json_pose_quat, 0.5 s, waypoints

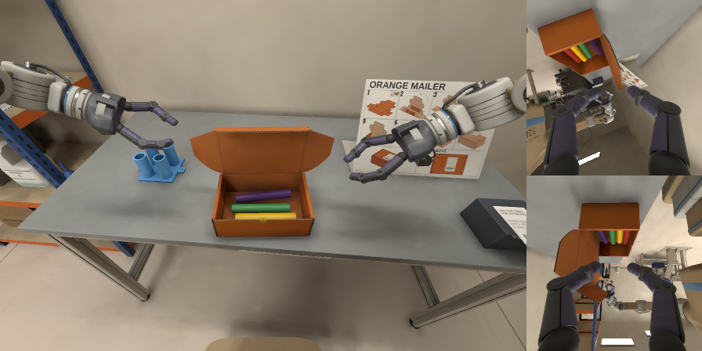R 454 -201 981, 4 77 -63, -100 5 0, 39, tips 0 -29 145, 0 28 146. L 526 218 1026, 17 -85 -50, 95 1 32, 39, tips 0 28 146, 0 -27 146. Base. Head 0 45. Camera 109 0 1298, 71 0 -71, 0 -100 0
{"right": {"position": [0.454, -0.201, 0.981], "rotation": [0.311, -0.621, 0.656, 0.296], "gripper": 0.039, "thumb": [0.000, -0.029, 0.145], "index": [0.000, 0.028, 0.146]}, "left": {"position": [0.526, 0.218, 1.026], "rotation": [0.440, 0.663, 0.557, -0.238], "gripper": 0.039, "thumb": [0.000, 0.028, 0.146], "index": [0.000, -0.027, 0.146]}, "base": [0.000, 0.000, 0.000], "head": [-0.001, 0.784]}

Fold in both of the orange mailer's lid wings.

{"right": {"position": [0.548, -0.217, 1.005], "rotation": [0.336, -0.609, 0.644, 0.319], "gripper": 0.040}, "left": {"position": [0.552, 0.214, 1.006], "rotation": [0.334, 0.614, 0.642, -0.315]}, "head": [0.010, 0.786]}
